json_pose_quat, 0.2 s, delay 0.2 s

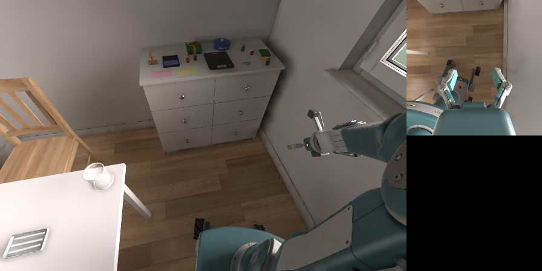R 406 -148 966, 47 15 -87, 29 -96 0, 62. Base. Head 6 52. Camera 17 162 1476, 62 6 -78, 10 -100 0
{"arm": {"position": [0.406, -0.148, 0.966], "rotation": [0.038, -0.956, -0.143, -0.253], "gripper": 0.062}, "base": [0.000, 0.000, 0.000], "head": [0.098, 0.901]}

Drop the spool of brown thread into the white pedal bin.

{"base": [0.123, -0.005, -0.046]}
